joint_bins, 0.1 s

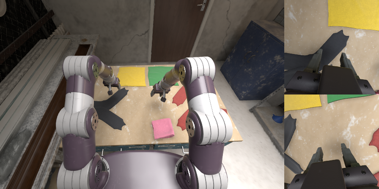R joints -5 37 17 91 36 21 -34, 544 -100 925, 26 23 -94, 15 -97 -20, 56. L joints 1 48 1 91 3 21 -9, 596 195 938, 32 -1 -95, -9 -100 -2, 56. Torso joints 729. Base. Head 0 52. Camera 19 0 1598, 62 0 -79, 0 -100 0

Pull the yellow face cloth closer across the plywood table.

123 138 123 119 118 124 140 153 127 133 129 123 131 121 126 152 128 128 128 128 128 128
